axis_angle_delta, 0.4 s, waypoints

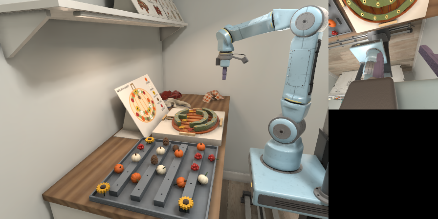R 331 -156 1158, 0 0 -100, 0 -100 0, 72. Base. Camera 291 906 1363, 30 -89 -34, -95 -31 -4

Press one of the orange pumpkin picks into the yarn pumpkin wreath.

base: 0.0 1.3 0.0
